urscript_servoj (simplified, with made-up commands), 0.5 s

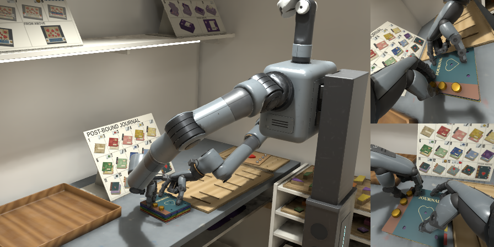R joints 37 12 -88 82 -10 -60 133, 448 182 46, 9 52 -85, 97 -23 -4, 55, tips 19 -2 123, 28 94 125, 6 44 74, -13 41 65. L joints 32 71 -75 84 -40 27 89, 486 260 50, 2 -5 -100, -49 87 -6, 23, tips 17 -28 124, 26 -70 125, 6 -65 125, -13 -40 66. Torso joints 777. Base. Camera -516 1480 806, 55 -79 -27, -82 -58 3
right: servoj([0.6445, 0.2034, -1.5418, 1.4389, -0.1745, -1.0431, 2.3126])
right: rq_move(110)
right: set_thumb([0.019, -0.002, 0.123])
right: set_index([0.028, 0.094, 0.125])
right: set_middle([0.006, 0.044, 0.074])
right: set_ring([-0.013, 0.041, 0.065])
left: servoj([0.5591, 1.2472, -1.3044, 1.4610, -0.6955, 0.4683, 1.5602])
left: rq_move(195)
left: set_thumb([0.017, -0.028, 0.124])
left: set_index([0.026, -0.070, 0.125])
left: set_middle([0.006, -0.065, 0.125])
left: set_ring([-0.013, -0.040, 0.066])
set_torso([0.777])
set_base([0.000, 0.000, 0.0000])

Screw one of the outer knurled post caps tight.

right: servoj([0.6453, 0.1917, -1.5467, 1.4107, -0.1707, -1.0391, 2.3127])
right: rq_move(116)
right: set_thumb([0.016, -0.001, 0.124])
right: set_index([0.027, 0.093, 0.125])
right: set_ring([-0.013, 0.041, 0.066])
left: servoj([0.5569, 1.2296, -1.3095, 1.4316, -0.6954, 0.4698, 1.5536])
left: rq_move(232)
left: set_thumb([0.017, -0.025, 0.123])
left: set_index([0.024, -0.057, 0.125])
set_torso([0.776])
set_base([0.000, 0.000, 0.0003])
